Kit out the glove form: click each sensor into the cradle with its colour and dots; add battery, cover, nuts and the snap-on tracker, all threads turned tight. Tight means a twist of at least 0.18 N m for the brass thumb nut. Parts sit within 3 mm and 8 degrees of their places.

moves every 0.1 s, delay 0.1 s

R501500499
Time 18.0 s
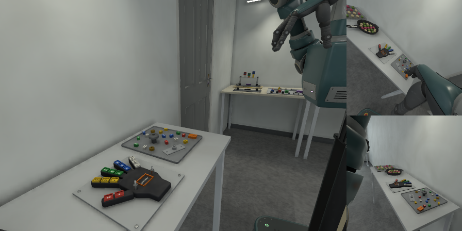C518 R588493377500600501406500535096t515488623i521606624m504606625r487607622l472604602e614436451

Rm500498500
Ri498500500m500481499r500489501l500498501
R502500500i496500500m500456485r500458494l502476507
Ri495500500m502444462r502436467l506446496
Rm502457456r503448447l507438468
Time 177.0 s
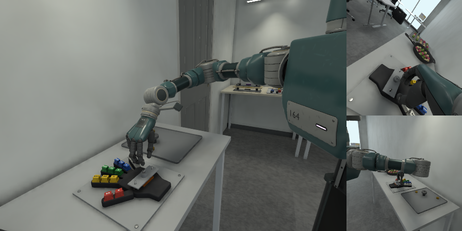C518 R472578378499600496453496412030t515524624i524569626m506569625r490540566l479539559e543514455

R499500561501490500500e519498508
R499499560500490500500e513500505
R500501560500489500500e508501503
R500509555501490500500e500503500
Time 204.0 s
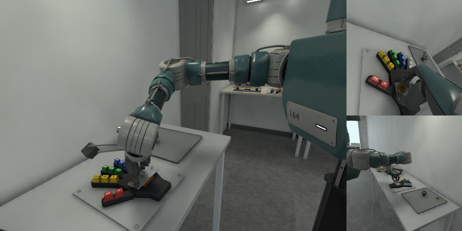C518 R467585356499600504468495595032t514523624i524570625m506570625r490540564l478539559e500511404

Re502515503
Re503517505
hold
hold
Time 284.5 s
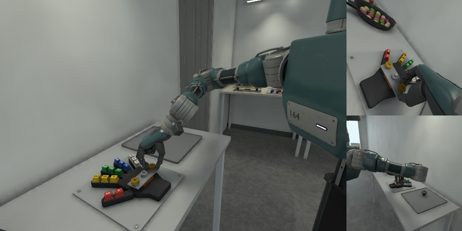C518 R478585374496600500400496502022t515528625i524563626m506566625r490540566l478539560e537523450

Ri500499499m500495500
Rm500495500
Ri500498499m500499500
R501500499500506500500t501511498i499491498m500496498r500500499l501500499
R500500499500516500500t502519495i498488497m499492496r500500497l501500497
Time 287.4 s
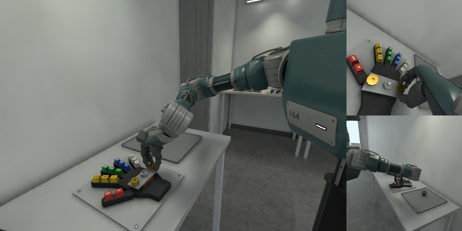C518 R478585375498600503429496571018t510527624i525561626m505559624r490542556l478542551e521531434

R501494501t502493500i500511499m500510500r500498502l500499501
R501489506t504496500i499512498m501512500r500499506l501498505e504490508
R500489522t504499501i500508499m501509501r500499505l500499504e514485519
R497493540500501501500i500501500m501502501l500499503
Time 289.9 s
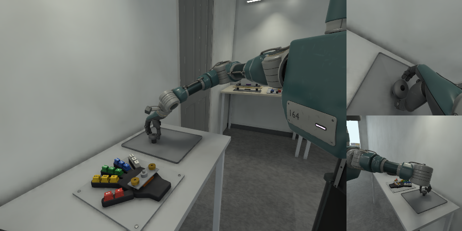C518 R471589445497600503431496572056t515510625i524581625m506582625r490540566l479539560e562516461

Rt500504500i500495500m500495500
Ri500495500m500495500
Rt500504500i500495500m500495500
Rt500501500i500499500m500499500
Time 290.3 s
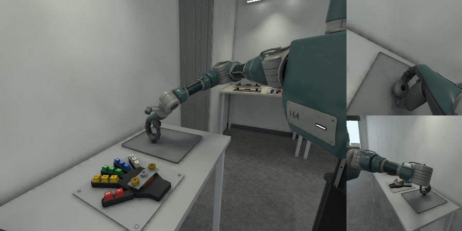C518 R471590445497600503431496572048t515513625i524576626m506576626r490540566l479539560e562516461

Rt501521496i499491498m500491497r500500498l500501499
R501492499t503540489i498482496m499483494r500500497l501500497
R501481498t505549481i497476493m499478491l501501497
R501466492t505547482m499478491r500500497
R501454484t506548481i497473492m500475490r500500497l501500497
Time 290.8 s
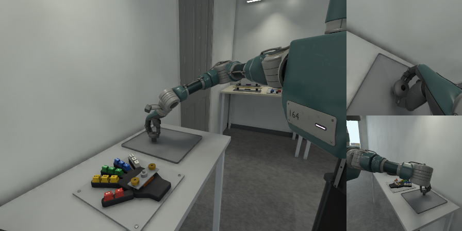C518 R471586445497600502431496572044t515516624i524575625m506575625r490540564l479539557e563515462

R501455467l500500498
R501467450r500500497l500500498e478497495
R500482437r500500497l500500498
R500493432
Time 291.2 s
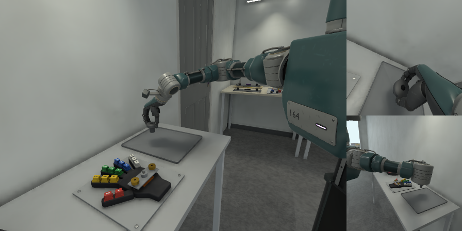C518 R472569432497600503431496572043t515516625i525574625m507575625r490540561l479540555e559513461

R501500431r500501497l500501498
R502501432e451511474
R502500432e449510468
R501500431e448510461
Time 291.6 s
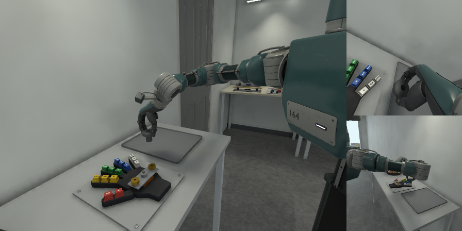C518 R472568403497600503431496572043t515516625i525574625m507575625r490541557l479540552e539517452

R501500433t506548480r499501499l500501499e451506458
R501501436e454491456
R502503449e464482462
R501506465r500502499e477486473
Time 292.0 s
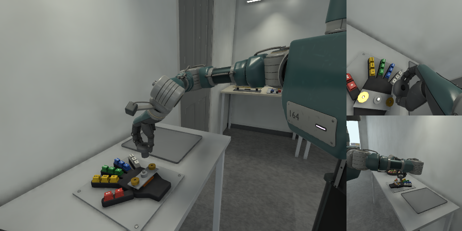C518 R472568375497600503431496572043t515516624i525575625m507575625r490541556l478541551e517518434

R502506482e489492486
R501503493
hold
hold
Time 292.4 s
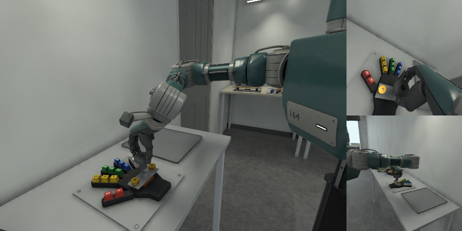C518 R472570365497600503431496572043t515516624i525575625m507575625r490543556l478542551e511514426

hold
R501503499499500500500e501499501
R502507499497500500500e503497505
R501508500e502497503
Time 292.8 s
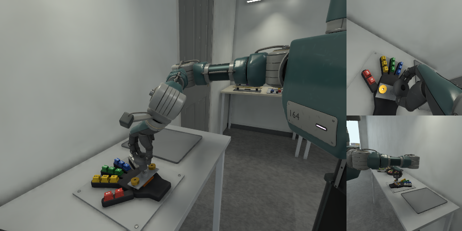C518 R472571365497600502431497572043t515516624i525575625m507575625r490543556l478542551e511514426

R501507500e500496500
R501507499
R501507498
R501506499
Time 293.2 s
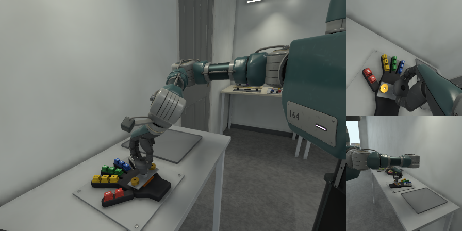C518 R472575365497600500431498572043t515517624i525575625m507575625r490543556l478542551e511513426

R502503499t507548480i496473492m498475491
R502505499
R502508499
R502511499
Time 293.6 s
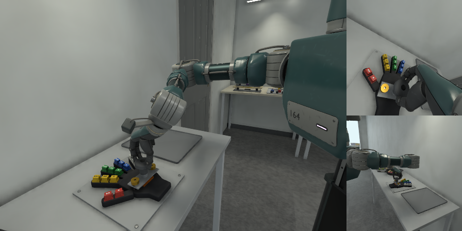C518 R472575365496600500431497572043t515517624i524575625m505574625r490543556l478542551e511513426

R503513500
R503515500t505548481
R503518500
R503520500
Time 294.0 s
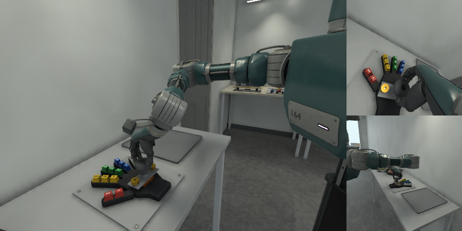C518 R472576365495600500431497572043t515517624i524575625m505574625r490543556l478542551e511514426

R504522500
hold
R503520500
R503515500
R502510500t503538488i498480495m501481494
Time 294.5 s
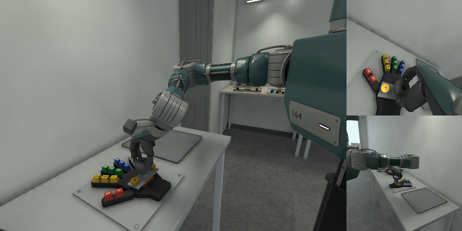C518 R472576365495600500431497572043t515517624i524575625m505574624r490543556l478542551e511515427

R502506499t501514498i499493499m500493499
R502503499t500499500i500501500m499500500
R502502499i500502500m499501500
Rt500499500i500502500m500502500
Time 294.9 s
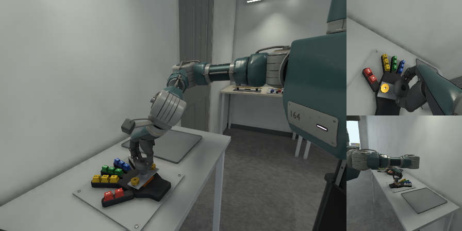C518 R472576365497600500431498572045t515515624i524575625m505575625r490543556l478542551e511514427

Rt500499500i500502500m500502500
Rt500495499i500505500m500506500r500499501l500499501
Rt500491500i500512500m501512500r500499502
Rt500494500i500509500m501509500r500498506l501498505
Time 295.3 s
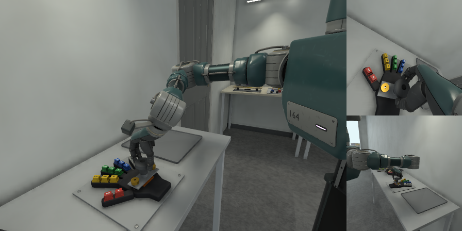C518 R473576365497600500431498572051t515512624i524579625m504578625r490543556l478541551e511515427

Rt500498500i500503500m501504500r500499504l501499504
R501494499t500501500m501499500r500497504l501498504e500494501
R501484498r500499505l500500504e500489502
R503471497t500501500l500500504e499478500
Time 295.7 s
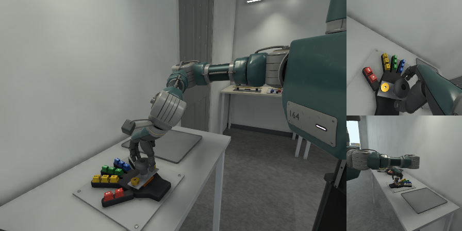C518 R473576365497600500431498572064t515507624i524586625m506586625r490541561l479539556e511514427

R506459496
R513455491t500495500i500505500m500505500r500500502e500446495
R523458484t500489500i500511500m500511500r500500501e499435486
R534468478t500484500i500516500m500516500e499442479
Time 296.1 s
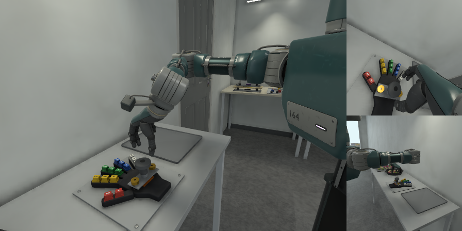C518 R475560364497600500431498572064t515507624i524586625m506586625r490540565l478539559e511500426

R542483473500500499500t500484499i500515499m500516500e498453472
R544493472e498456465
R545498472e496466461
R540500475e495477464
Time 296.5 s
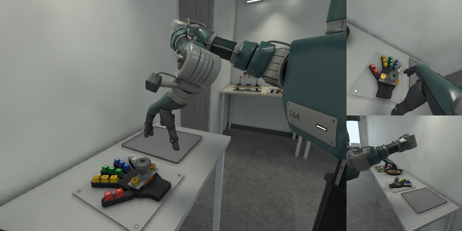C518 R491551354497600500431498572096t515489623i524605625m506605625r490540566l478539560e510477413

R531501480e498481470
R519501488e501486480
R509500494e501493492
hold
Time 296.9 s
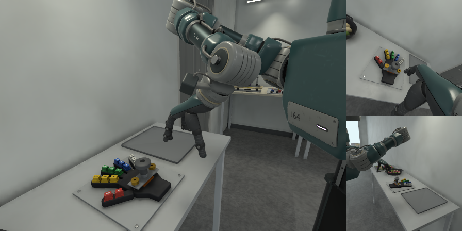C518 R504551346497600501431497572096t515488623i524605624m506606625r490540566l478539560e509468400

R501500499
hold
hold
hold
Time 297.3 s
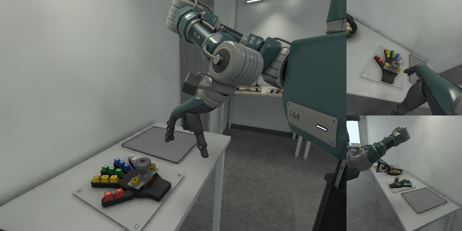C518 R505551346497600500431498572096t515488623i524605624m506606625r490540566l478539560e509467399

hold
hold
hold
hold
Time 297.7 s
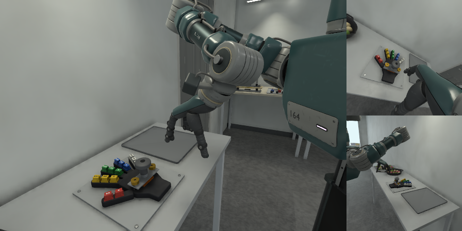C518 R505551346497600500431498572096t515488623i524605624m506606625r490540566l478539560e509467399

hold
hold
hold
hold
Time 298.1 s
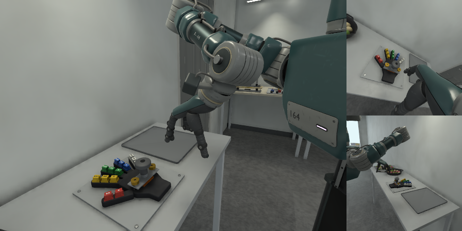C518 R505551346497600500431498572096t515488623i524605624m506606625r490540566l478539560e509467399

done
